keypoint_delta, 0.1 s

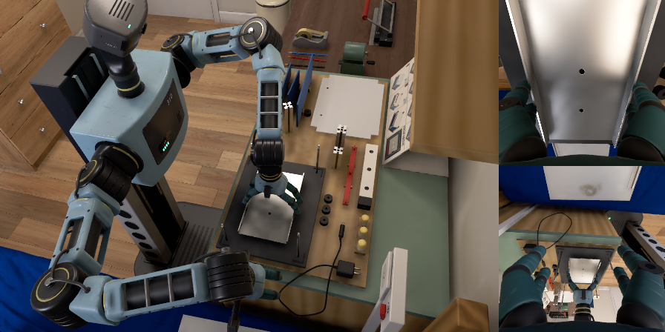R -69 787 296, 6 95 31, -98 0 19, 100, tips 19 -58 131, 19 58 131, -19 58 131, -19 -58 131. L -16 939 587, 0 100 0, 96 0 -27, 112, tips 18 75 126, 19 -76 125, -19 -76 125, -19 75 125. Base. Camera 1793, -7 79 61, 100 9 0

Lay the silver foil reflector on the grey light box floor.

R500500500505500499496500500t500500500i500500500m500500500r500500500 L499499497499499499499499501t500484507i500520507m500522508r501485506 B500500500
